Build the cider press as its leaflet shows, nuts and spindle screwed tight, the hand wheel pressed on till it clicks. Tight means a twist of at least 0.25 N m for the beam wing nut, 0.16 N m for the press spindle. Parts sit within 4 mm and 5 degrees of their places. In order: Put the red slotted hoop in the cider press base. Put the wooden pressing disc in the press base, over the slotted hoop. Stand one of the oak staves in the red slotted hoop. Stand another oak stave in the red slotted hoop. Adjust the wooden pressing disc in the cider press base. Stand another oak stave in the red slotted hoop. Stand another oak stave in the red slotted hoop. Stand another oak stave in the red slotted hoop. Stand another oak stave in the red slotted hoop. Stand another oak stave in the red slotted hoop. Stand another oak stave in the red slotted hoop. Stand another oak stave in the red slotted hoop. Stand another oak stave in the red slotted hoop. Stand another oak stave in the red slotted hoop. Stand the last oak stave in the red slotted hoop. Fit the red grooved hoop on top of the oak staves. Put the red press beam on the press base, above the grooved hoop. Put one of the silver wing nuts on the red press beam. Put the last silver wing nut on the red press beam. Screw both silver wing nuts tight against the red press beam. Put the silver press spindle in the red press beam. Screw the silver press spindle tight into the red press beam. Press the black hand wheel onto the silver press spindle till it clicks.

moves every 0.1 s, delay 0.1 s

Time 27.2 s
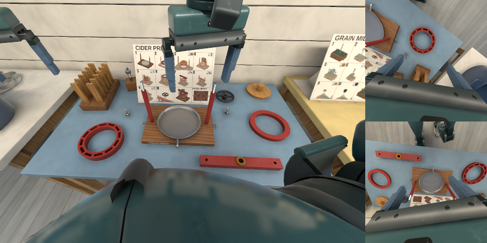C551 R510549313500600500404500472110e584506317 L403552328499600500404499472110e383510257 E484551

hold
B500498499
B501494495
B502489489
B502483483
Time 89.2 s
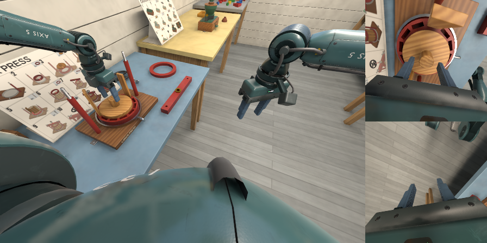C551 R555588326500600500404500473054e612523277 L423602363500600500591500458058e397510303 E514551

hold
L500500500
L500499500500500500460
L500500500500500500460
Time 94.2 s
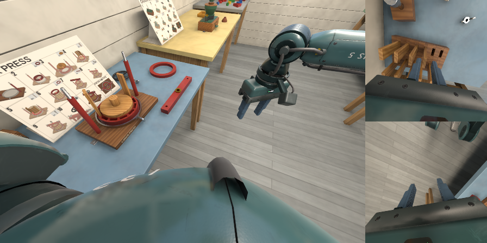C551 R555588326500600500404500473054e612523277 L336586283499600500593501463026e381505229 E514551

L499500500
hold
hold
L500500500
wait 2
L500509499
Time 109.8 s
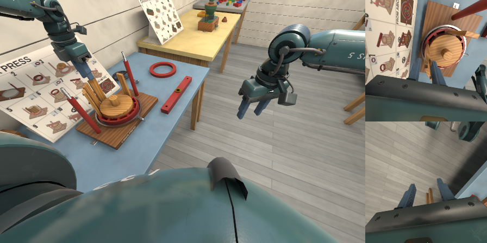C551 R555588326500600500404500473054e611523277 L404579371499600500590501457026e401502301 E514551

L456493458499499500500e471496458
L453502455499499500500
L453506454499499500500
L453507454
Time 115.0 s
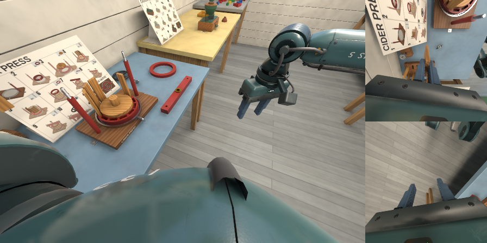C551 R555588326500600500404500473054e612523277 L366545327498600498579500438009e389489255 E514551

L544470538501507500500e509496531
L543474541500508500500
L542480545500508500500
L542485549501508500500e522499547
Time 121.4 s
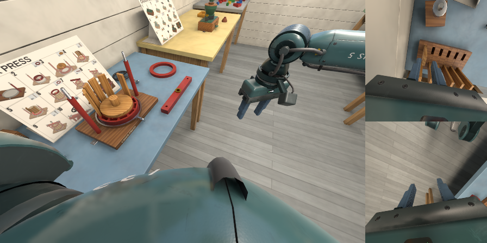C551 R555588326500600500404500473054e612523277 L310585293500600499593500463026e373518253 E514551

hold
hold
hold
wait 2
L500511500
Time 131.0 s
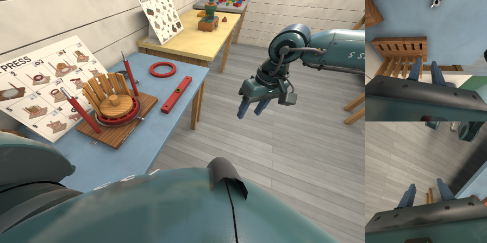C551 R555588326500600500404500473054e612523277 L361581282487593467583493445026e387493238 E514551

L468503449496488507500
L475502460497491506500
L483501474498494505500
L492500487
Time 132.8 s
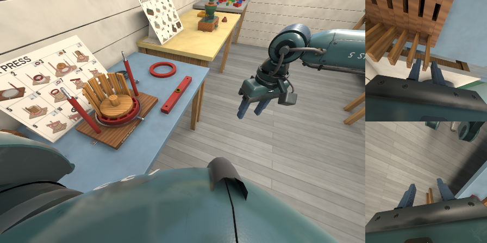C551 R555588326500600500404500473054e612523277 L346593257484590459593500463026e387494234 E514551

hold
hold
hold
hold
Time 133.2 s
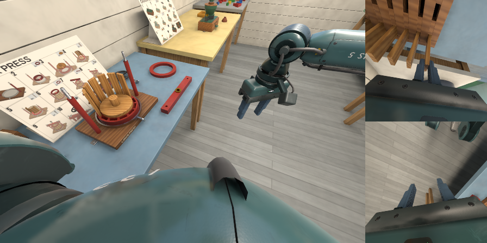C551 R555588326500600500404500473054e612523277 L346593257484590459593500463010e387494234 E514551

hold
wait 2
L500483500
L501467504501502500500e513490488
L503464523502508498500
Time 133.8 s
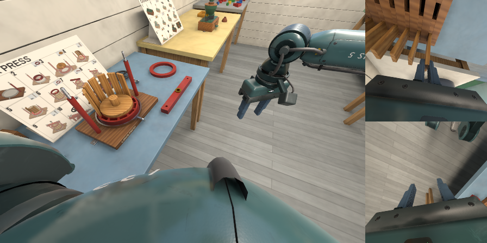C551 R555588326500600500404500473054e612523277 L346588257483590459593500463009e389493233 E514551

L505470546504516496500
L506475558504520495500
L507477561503522496500
L507478561503522497500
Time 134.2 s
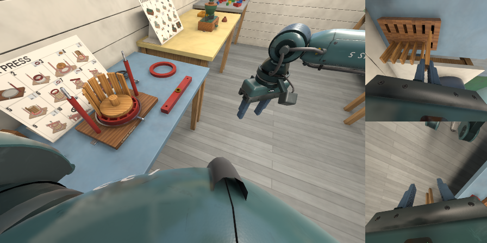C551 R555588326500600500404500473054e612523277 L348575277480592468581498442009e390491234 E514551

L507479561504522497500
L508479561504523497500
L511479561503524498500
L519481558503525500500
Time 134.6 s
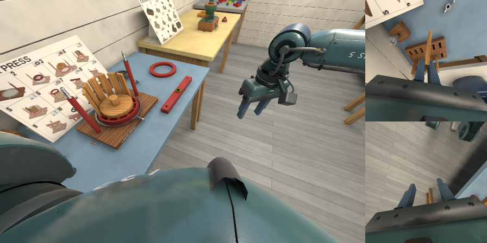C551 R555588326500600500404500473054e612523277 L352565304475595480556498418009e386494244 E514551

L528483554503526501500
L539487546502526501500
L548492539502525502500
L555496531502525502500
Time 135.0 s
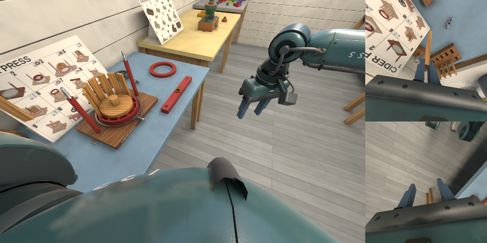C551 R555588326500600500404500473054e612523277 L366559326469595493521500402009e384496255 E514551

L559498524501523503500
L561499521501522503500
L561501521501522504500e513490524
L559506520500522505500e518487529
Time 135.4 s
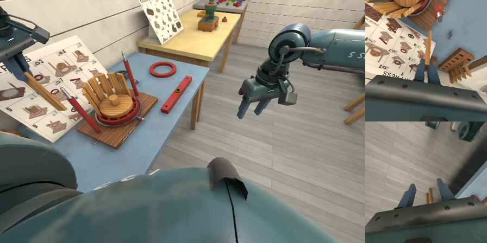C551 R555588326500600500404500473054e612523277 L391558338464593507486502401009e386494263 E514551

L556514519500521505500e520488533
L544531515500516504500
L529545509500511503500
L515543504
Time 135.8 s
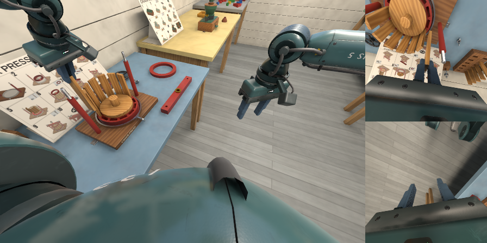C551 R555588326500600500404500473054e611523277 L412567345460590517460499408009e394490277 E514551

L505531501
L501517499500500499500
L499507499
hold
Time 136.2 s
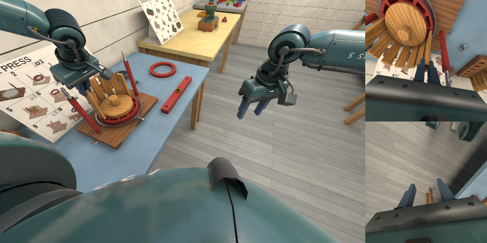C551 R555588326500600500404500473054e612523277 L415579346460590518457499410009e396492285 E514551

hold
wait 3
L501503502
L501506504
L500510503
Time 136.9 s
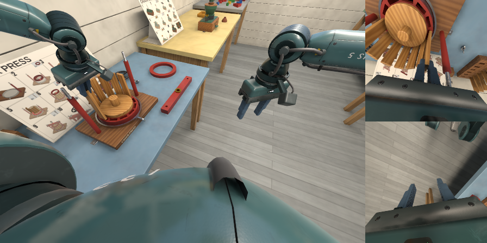C551 R555588326500600500404500473054e612523277 L415580347460590518457499410009e396493285 E514551

L500512502
L500515500
L500516500
L500510500
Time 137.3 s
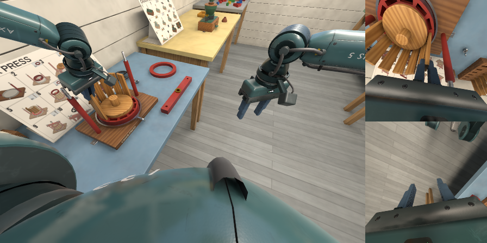C551 R555588326500600500404500473054e612523277 L415586347460590518457499410009e397494288 E514551

hold
hold
L500500500500500500517
hold
hold
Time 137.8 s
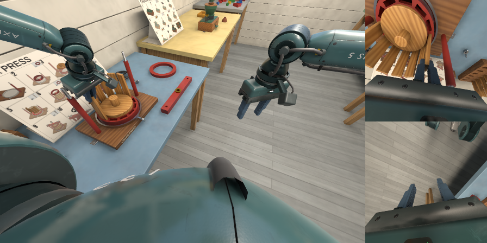C551 R555588326500600500404500473054e612523277 L415587347460590518457499410009e397495290 E514551

L500497500
L500484500
L500468500
L499453499
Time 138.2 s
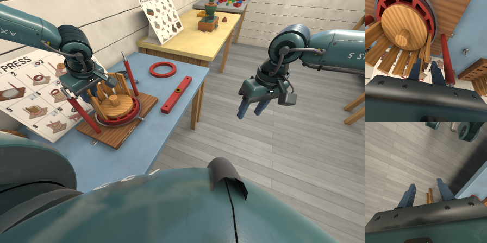C551 R555588326500600500404500473054e612523277 L415584347460590518457499410026e397494288 E514551

L496444497500499500500
L487443491500494498500
L477449484500490497500
L465464476500484496500
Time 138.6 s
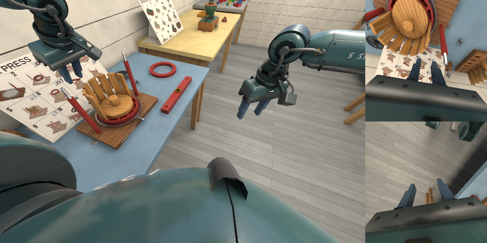C551 R555588326500600500404500473054e611523277 L412562345461590517461500408026e394489276 E514551

L456480469500479495500e483507461
L451494464499477495500e485510461
L451502461499476495500e488510462
L453509458499475496500e492508463
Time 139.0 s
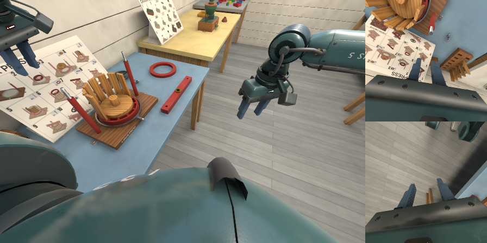C551 R555588326500600500404500473054e612523277 L395551333464593507487503401026e387492259 E514551

L455514456498474497500e497504465
L458518455498474499500e501503468
L460521454498474500500e496511469
L463524453497475500500e497511472
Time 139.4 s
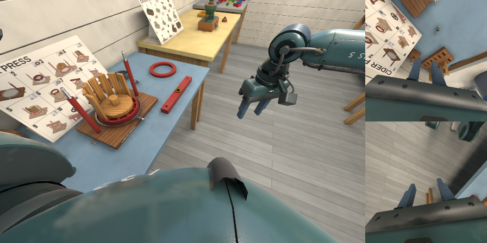C551 R555588326500600500404500473054e612523277 L376556314470595493525501403026e385494243 E514551

L465526452497475500500e501507475
L465525451497475502500e500511476
L465525452496475503500e500510479
L465526452496476503500e502504486
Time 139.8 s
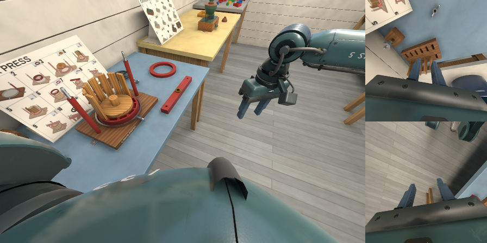C551 R555588326500600500404500473054e612523277 L360566293475595480558498419026e384500231 E514551

L465525452496476504500e503501490
L466524453496476505500e502502493
L468523455496477505500
L475518464496483504500
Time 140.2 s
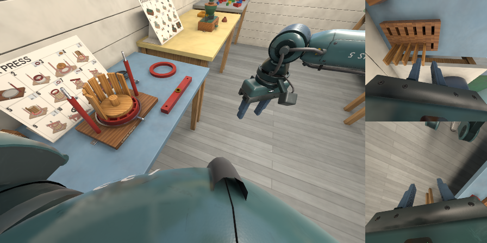C551 R555588326500600500404500473054e612523277 L345577272480592467583498445026e385501226 E514551

L482512475497488503500
L490506488498494503500
L497502496
L500501499500500500500
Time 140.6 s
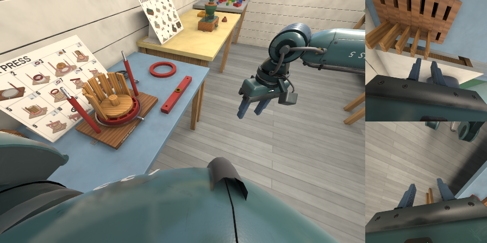C551 R555588326500600500404500473054e612523277 L337583261484590459593500462026e384502226 E514551

hold
hold
hold
hold
L499511500500499500500
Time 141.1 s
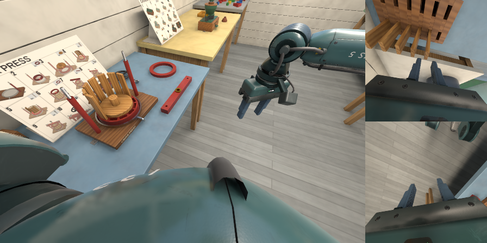C551 R555588326500600500404500473054e612523277 L337583261484590459593500462026e384502226 E514551

L499521499
L500523499
L501518500
L500510500
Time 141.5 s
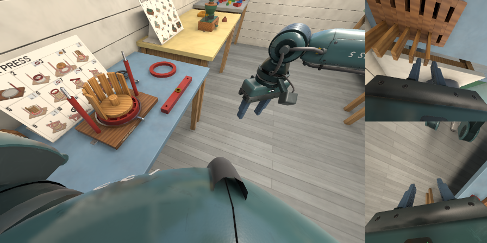C551 R555588326500600500404500473054e612523277 L337590260484590459593500463026e382504228 E514551

hold
L500500500
L501500500501500500474
hold
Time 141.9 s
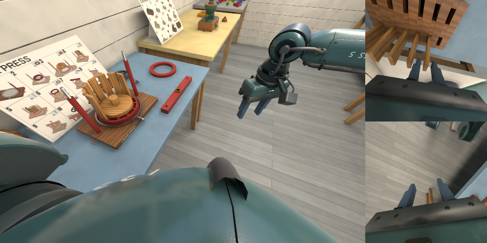C551 R555588326500600500404500473054e612523277 L337592260484590459593500463026e381505229 E514551

hold
hold
hold
hold
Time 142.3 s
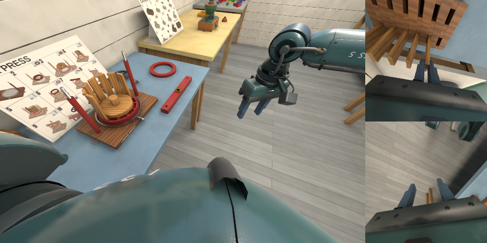C551 R555588326500600500404500473054e612523277 L337592260484590460593500463009e382505228 E514551

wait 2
L499482500e504496495
L501464501e509490491
L512455507500503500500e514484489
L525456515501508499500
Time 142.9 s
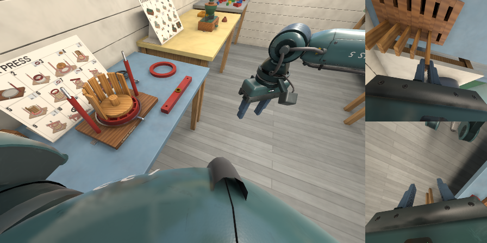C551 R555588326500600500404500473054e612523277 L338582261484590460593500463009e384503226 E514551

L540472524501512498500
L552491530502515498500e503500494
L557500533502516498500e496506498
L558501534502516498500e495501508
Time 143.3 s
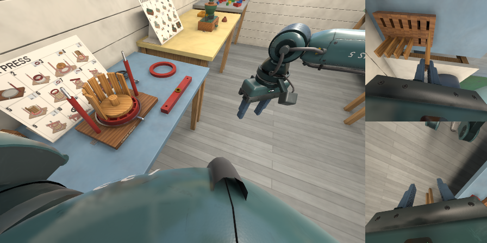C551 R555588326500600500404500473054e612523277 L356573272478591466584500445009e388498222 E514551

L558501534501517498500
L558501534501517498500
L558501534501516499500
L557501536501517499500
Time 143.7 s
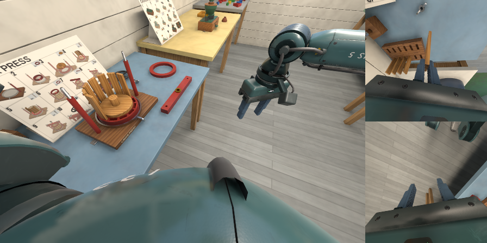C551 R555588326500600500404500473054e612523277 L381572287471592474567500426009e385499229 E514551

L555501540501517499500
L550501542500517500500
L538502538500514500500
L527502532500511500500
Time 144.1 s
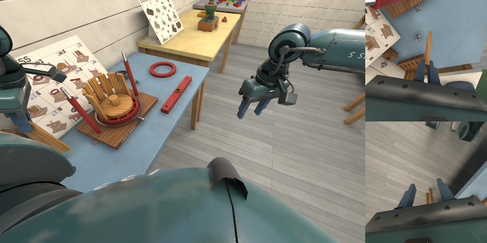C551 R555588326500600500404500473054e612523277 L403572304465592482547501411009e378504252 E514551

L522501529500509500500
L520501530500509500500e510497537
L519501534500510501500e523474534
L520499539501511501500e529470535
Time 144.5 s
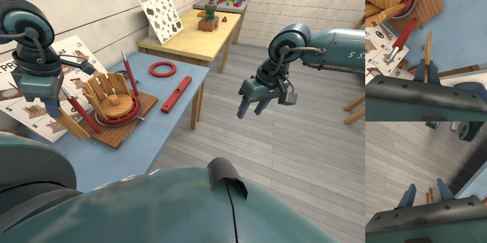C551 R555588326500600500404500473054e612523277 L412573317462592487534500406009e378510272 E514551

L521499544501512501500
L523500552500514501500
L524504552499514502500
L517513535500509501500
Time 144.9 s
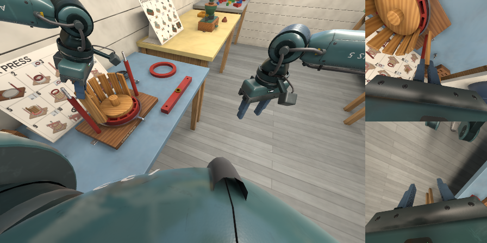C551 R555588326500600500404500473054e612523277 L422573338458590494515500401009e393499288 E514551

L507518516501505500500
L501512506
L500505502
hold
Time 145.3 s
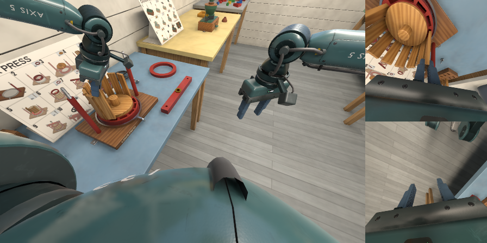C551 R555588326500600500404500473054e612523277 L425579344457590497508500400009e401498297 E514551

hold
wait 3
L500503501
L500507502
L500511502
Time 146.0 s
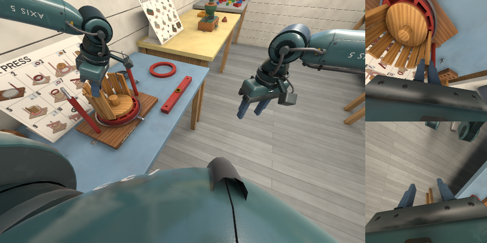C551 R555588326500600500404500473054e612523277 L425579345457590497508500400009e401499298 E514551

L500513501
L500514500
L500514499
L500509500
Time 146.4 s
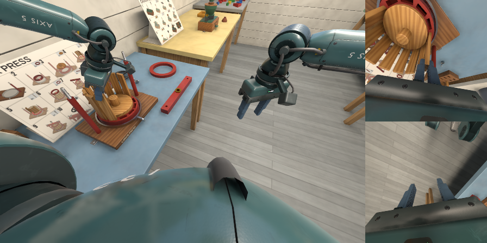C551 R555588326500600500404500473054e612523277 L425585345457590497508500400009e401500300 E514551

L500503500
hold
hold
L500500500500500500517
hold
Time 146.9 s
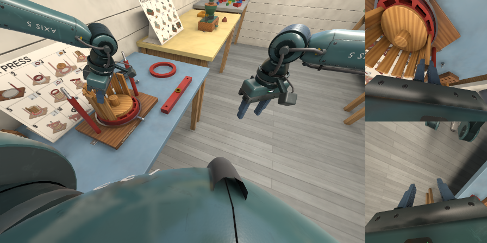C551 R555588326500600500404500473054e612523277 L425587345457590497508500400009e402501301 E514551

L500499500
L500497500
L500483500
L499467499
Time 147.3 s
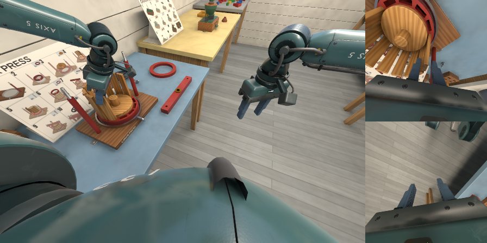C551 R555588326500600500404500473054e612523277 L425587345457590497508500400026e402501301 E514551

L493453496501498500500
L485447492502496499500e482492471
L471453485503493497500
L460466479504490496500
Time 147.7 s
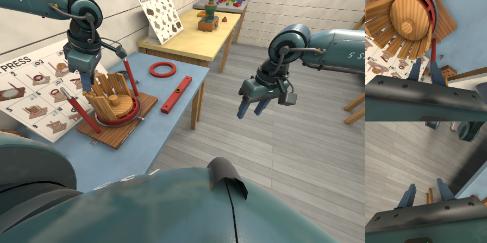C551 R555588326500600500404500473054e611523277 L422568343457590497511502401026e397496291 E514551

L457482477504489496500
L459494477504489496500
L462500479503490497500
L466503480503491498500e481524469
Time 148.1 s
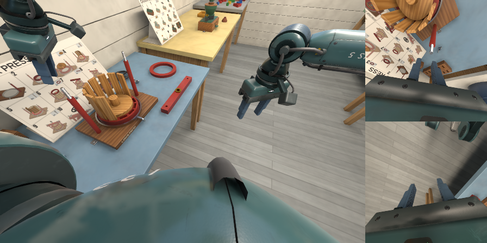C551 R555588326500600500404500473054e612523277 L407558335464593497524507403026e381507274 E514551

L470504481503491498500e492501464
L470504480503491497500e499488461
L464507474503489496500e502487454
L457510467504486496500
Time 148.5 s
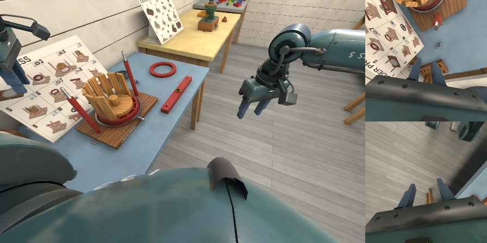C551 R555588326500600500404500473054e612523277 L391559325469595498539511409026e375511258 E514551

L455513461504485495500
L455516459504485494500e507502448
L457518458503485494500e508507454
L458519458503485495500e510506460
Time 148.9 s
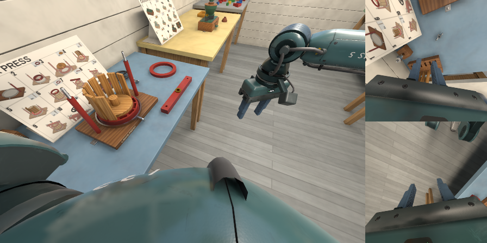C551 R555588326500600500404500473054e612523277 L372565309478597498559512420026e378509235 E514551

L458518458502485495500e510506466
L458518458502485495500
L458519458502485495500
L458518457502485495500
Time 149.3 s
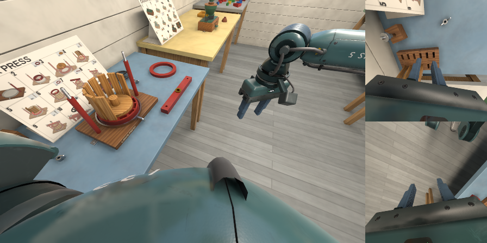C551 R555588326500600500404500473054e612523277 L354573290487599498576509436026e382512220 E514551

L458518458501485495500
L459518459501485495500e499514492
L466515466501488496500
L475510475500491497500
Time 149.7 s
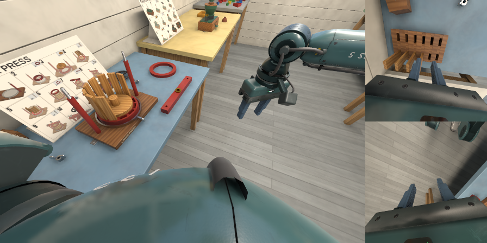C551 R555588326500600500404500473054e612523277 L338580274495600499588504452026e383517213 E514551

L486505486499495498500
L494502495
L498501499500499500500
hold
